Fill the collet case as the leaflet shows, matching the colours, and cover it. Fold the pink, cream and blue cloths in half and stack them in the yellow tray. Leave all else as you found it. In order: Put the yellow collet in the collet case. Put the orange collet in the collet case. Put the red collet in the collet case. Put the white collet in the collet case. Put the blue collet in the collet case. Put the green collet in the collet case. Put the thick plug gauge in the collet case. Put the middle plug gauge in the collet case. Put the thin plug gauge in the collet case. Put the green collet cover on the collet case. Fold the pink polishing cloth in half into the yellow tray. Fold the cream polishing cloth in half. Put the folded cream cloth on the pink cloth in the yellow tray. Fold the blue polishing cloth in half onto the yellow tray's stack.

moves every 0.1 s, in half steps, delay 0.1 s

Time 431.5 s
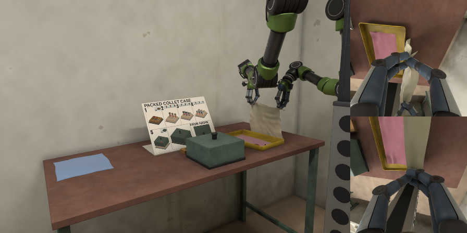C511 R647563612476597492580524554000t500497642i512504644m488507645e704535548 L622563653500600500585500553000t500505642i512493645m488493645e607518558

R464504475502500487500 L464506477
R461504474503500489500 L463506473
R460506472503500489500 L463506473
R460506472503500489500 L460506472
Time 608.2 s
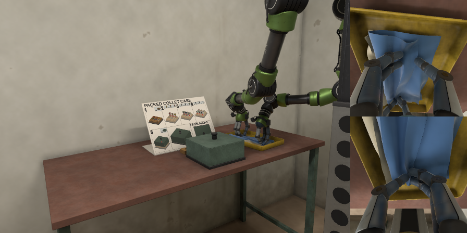C511 R618609595500600500583500556000t500493644i512509646m488509646e703536558 L600609634501600500584499554023t500521645i512481646m488480646e599526543

L496500495t500498500i500501500m500501500
L496500495t500495499i500503499m500503499
L494498493t500492497i500506498m500506498
L494498495t500492497
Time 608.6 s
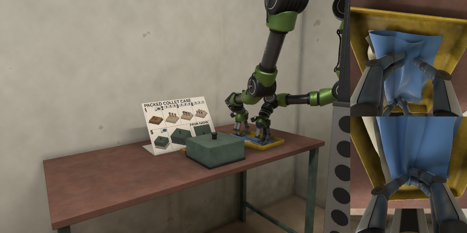C511 R618609595500600500583500556000t500493644i512509646m488509646e703536558 L600609634501600500584499554016t500516645i512484646m488483646e599526543

L494498495i500505499m500505499
L496500495t500497499
L496500495502500499500t500498500i500502500m500502500
L496498495t500498500i500502500m500502500
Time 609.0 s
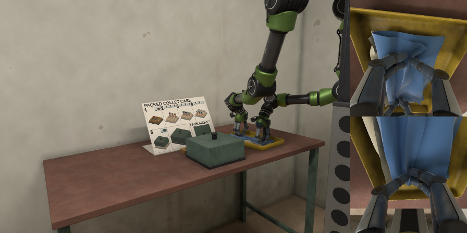C511 R618609595500600500583500556000t500493644i512509646m488509646e703536558 L599609634501600500584499554004t500510642i512489644m488489645e598526543

L494498493
Lt500498500i500502500m500502500
L496500495498500501500i500502500m500502500
L499500496497500503500t500498500m500502500
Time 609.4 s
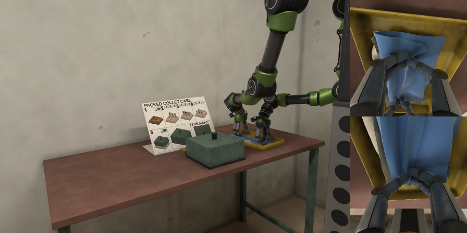C511 R618609595500600500583500556000t500493644i512509646m488509646e703536558 L598609633501600501584498554000t500508642i512491645m488490645e598527542

Lt500498500i500502500m500502500
Li500502500m500502500
Lt500498500i500502500m500502500
Li500502499m500502499
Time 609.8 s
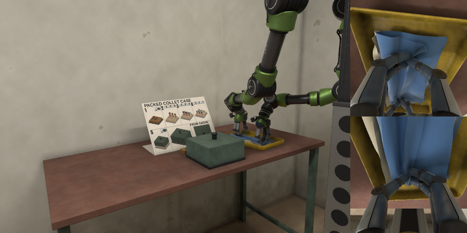C511 R618609595500600500583500556000t500493644i512509646m488509646e703536558 L598609633500600500584500554000t500506643i512494645m488492645e598527542

Lt500497499i500502499m500503499
Li500503499
hold
hold
L502500499
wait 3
Rt500507497i500494498m500494498 L499494498t500496499i500503499m500503499
R499498498i500493498 L499490498m500504499
R499496498 L501484502t500499500i500501500m500502500
R499492498t500508496i500493497 L502480506t500505501i500496501m500496501
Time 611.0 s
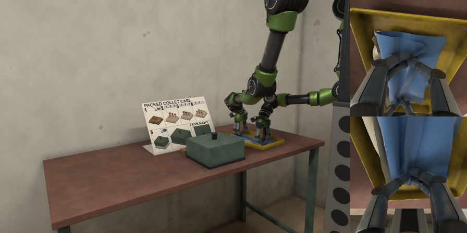C511 R618609595500600500583500556000t500493644i512508646m488509646e703536558 L598609633500600500584500554000t500506643i512494645m488493645e598527542

R502488499m500493497 L503478510t500513502i500488501m500489501
R502482501 L504478513t500509502i500493501m500493501
R503476503 L504482513t500513501i500487501m500488501
R503472503t500507497m500495498 L504486513t500505501i500495501m500495501
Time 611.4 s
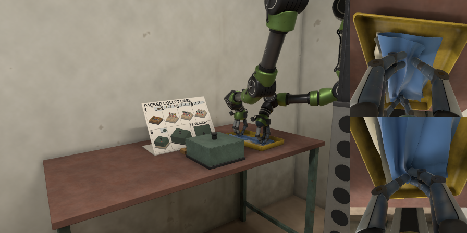C511 R618608595500600500583500556000t500494644i512508646m488508645e704536557 L598606634500600500584500554012t500515645i512486646m488486646e598526543

R503468503 L501490512t500508500i500492500m500492500
R504466505 Li500495500
R504468505
R506470505
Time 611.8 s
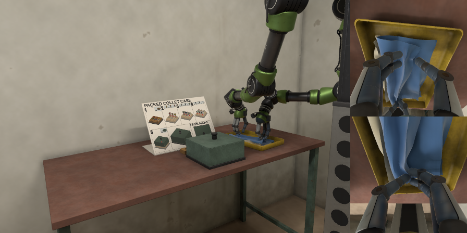C511 R618603596499600501583500556000t500494644i512508646m488508645e704536557 L598604637500600500584500554028t500523645i512478646m488478646e598525545

R505476503
R502480501 L501498498
hold
hold
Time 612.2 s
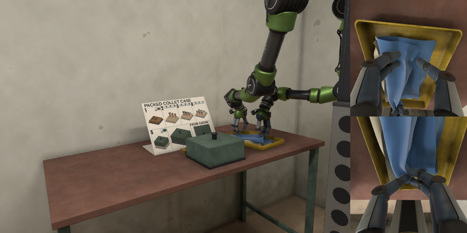C511 R619599597500600500583500556000t500494644i512508646m488508645e704536557 L598604637500600500584500554031t500525645i512476646m488476646e598525545

hold
hold
L498500499
L494502500t500501500i500499500m500499500
L488506501
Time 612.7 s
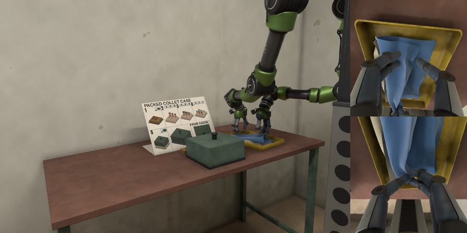C511 R619598597500600500583500556000t500494644i512508646m488508645e704536557 L598604637500600500584500554031t500525645i512476646m488476646e598525545

L485510500t500502500i500498500m500498500
L487514500m500499500
L492516500
L496518499
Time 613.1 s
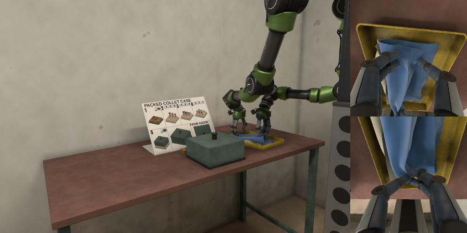C511 R619598597500600500583500556000t500494644i512508646m488508645e704536557 L596606637500600500584500554035t500527645i512475646m488475646e597525546

L498518499
L499514496
L499510498t500498500i500502500m500502500
L502504499t500497500
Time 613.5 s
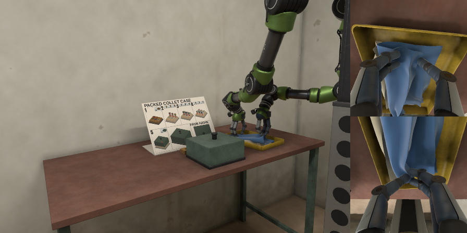C511 R619598597500600500583500556000t500494644i512508646m488508645e704536557 L596609637500600500584500554035t500527645i512474646m488475646e597524548

L504502501501500502500t500494499i500505499m500505499
L506500500t500491497i500507498m500507498
L507500502i500507499
L507500502t500494498i500506499m500505499
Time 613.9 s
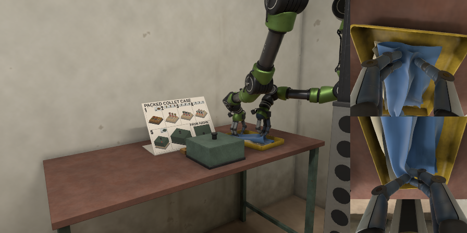C511 R619598597500600500583500556000t500494644i512508646m488508645e704536557 L596609638499600500584501554023t500520644i512479645m488480645e597523548

L507500502m500503500
L507498502t500497500i500504499m500503500
L507498502499500502500
L507498502i500503500m500503500
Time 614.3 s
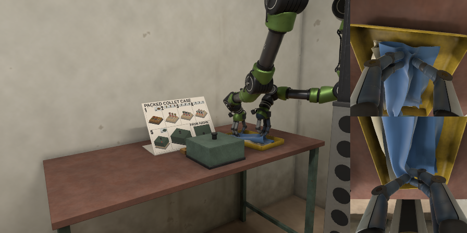C511 R619598597500600500583500556000t500494644i512508646m488508645e704536557 L597609638499600500584501554014t500515642i512483645m488484645e597523549

L507498502t500498500i500503500
L507498502t500498500i500503500
L507500502t500497500m500502500
L507500502499500502500i500503500m500503500
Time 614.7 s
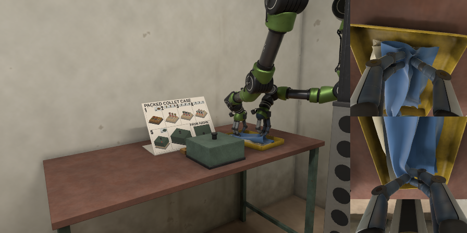C511 R619598597500600500583500556000t500494644i512508646m488508645e704536557 L598609639498600499584502554010t500513643i512486645m488486645e598523550

L507500502t500498500i500503500
L506498500497500503500t500498500i500504500m500503500
L506498500t500497500i500504499m500503499
L504498501499500502500m500503499
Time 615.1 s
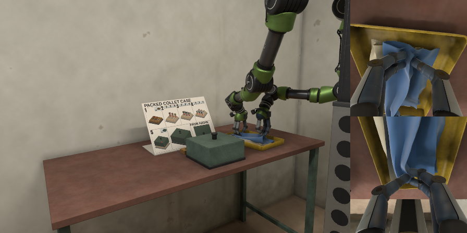C511 R619598597500600500583500556000t500494644i512508646m488508645e704536557 L599609639497600498584504554005t500511643i512488645m488489645e598522551

L504500499500500500500t500497499i500503499m500503499
L502500499502500499500i500504499
hold
Lt500498500
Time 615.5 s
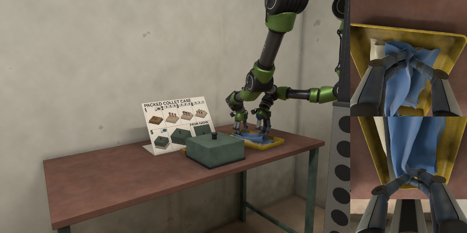C511 R619598597500600500583500556000t500494644i512508646m488508645e704536557 L599609640497600498584504554003t500509643i512489645m488490645e599522552

hold
Lm500503500
Lt500497499
Li500504499
L501498498t500495498i500506498m500504498
L501496498m500505498
L499494498t500495498
L499490496501500498500
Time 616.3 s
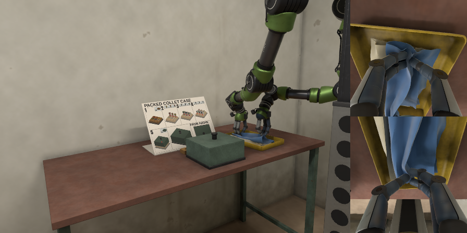C511 R619598597500600500583500556000t500494644i512508646m488508645e704536557 L599609640497600498584504554001t500509643i512490645m488491645e599522551

L499486496
L496482495501500498500t500495498
L494478495503500497500
L494476493503500495500
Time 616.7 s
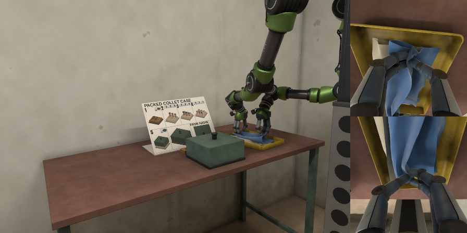C511 R619598597500600500583500556000t500494644i512508646m488508645e704536557 L599607640498600499584503554000t500508643i512491645m488492645e598523550

L494476493i500505499
L494476493
L494480493
L496482495t500495498i500505498m500504499
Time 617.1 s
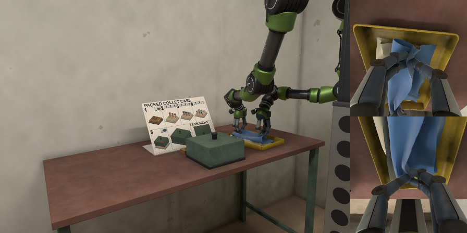C511 R619598597500600500583500556000t500494644i512508646m488508645e704536557 L598604639500600500584500554000t500508643i512491645m488492645e598524547

L497488497
L499492498m500505499
hold
Li500505498
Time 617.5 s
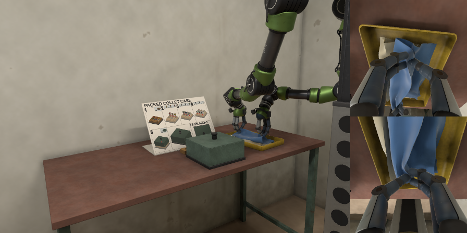C511 R619598597500600500583500556000t500494644i512508646m488508645e704536557 L597602638500600500584500554000t500508643i512491645m488492645e598525546

Lt500494498
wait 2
R501496498 L499494496i500506498m500505498
R501494498 L496488495
R499490496 L492480494
R499484496499498498500 L490472493
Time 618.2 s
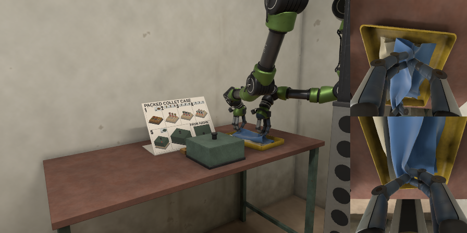C511 R619598597500600500583500556000t500494644i512508646m488508645e704536557 L597601638500600500584500554000t500508643i512491645m488492645e598525546

R496478495 L489464491
R496470495 L487458491
R496464493500500500500 L487452491
R496458493 L490448493
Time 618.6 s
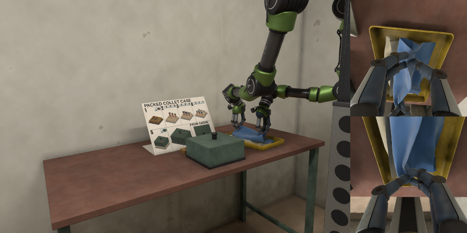C511 R619595596500600500582500557000t500494644i512508646m488508645e704536557 L596596637500600500584500554000t500508643i512492646m488492645e598526544

R498454494 L492444494
R501450496 L494442495
R504446499 L498442499
R506446500 L502442501
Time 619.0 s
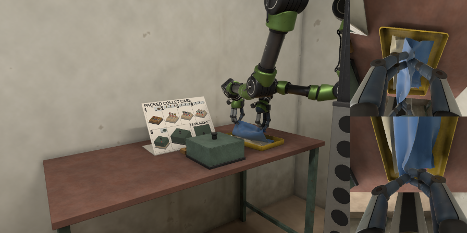C511 R618588596500600500582500557000t500494644i512508646m488508645e704536557 L594588637500600500584500554000t500508643i512492646m488492645e597526543

R509448503 L507444504
R514450506 L512446507
R517452509 L517450508
R520454511 L517454509
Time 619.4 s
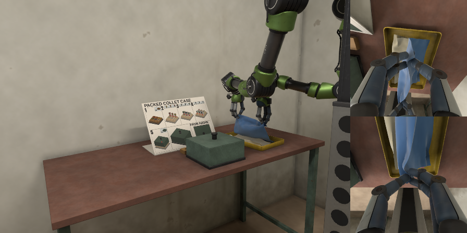C511 R619580596500600500582500557000t500494644i512508646m488508645e704536557 L595579637500600500584500554000t500508643i512492646m488492645e597526543

R519458509 L517458509
R519464509 L517464509
R517472508 L514472506
R512480505 L511480503
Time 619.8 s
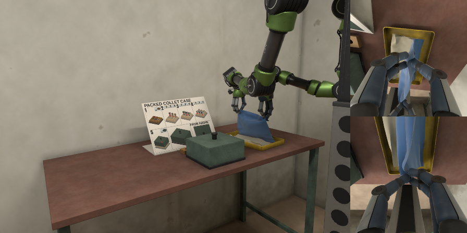C511 R622573598500600500582500557000t500494644i512508646m488508645e704536557 L597572639500600500584500554000t500508643i512492646m488492645e598525545

R507488502 L507486502
hold
hold
hold
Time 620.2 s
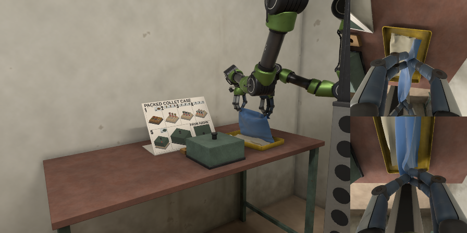C511 R624570599500600500582500557000t500494644i512508646m488508645e704536557 L599569640500600500584500554000t500508643i512492646m488492645e598525546

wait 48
L497500497
R497500497 L494500493502500499500
R494504495 L487500491
R493506496500498500500 L482498489502498499500
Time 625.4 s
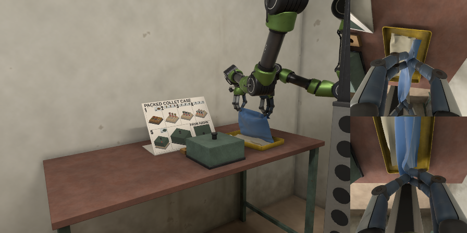C511 R624570599500600500582500557000t500494644i512508646m488508645e704536557 L598569640500600500584500554000t500508643i512491646m488492645e598525546

R490510495500496500500 L479500485500496500500
R488512493500494500500 L476502482500494500500
R485514492500494500500 L474504483500494500500
R483518491500494500500 L472506481500494500500
